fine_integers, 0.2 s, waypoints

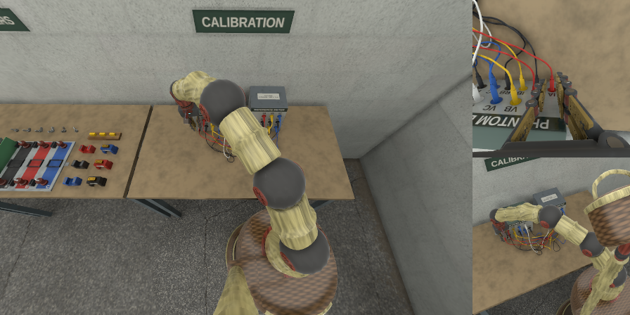R 692 349 113, 9 -7 -99, 5 100 -6, 19. Base. Camera 46 191 924, 46 -5 -89, -10 -100 0
69196,34860,11309,674,30514,-1008,1889,0,0,0

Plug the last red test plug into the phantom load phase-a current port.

67394,34124,16793,807,30530,-1038,5891,4,0,0
